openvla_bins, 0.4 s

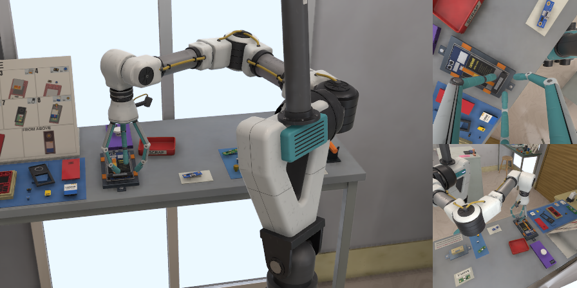R -245 60 1706, -1 89 46, 20 46 -87, 45, tips 0 -29 200, 25 15 199, -25 14 199. Base. Camera 901, 0 -89 -46

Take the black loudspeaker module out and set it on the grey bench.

129 142 136 128 126 127 53 128 133 127 124 125 127 132 125 127 128 128 128
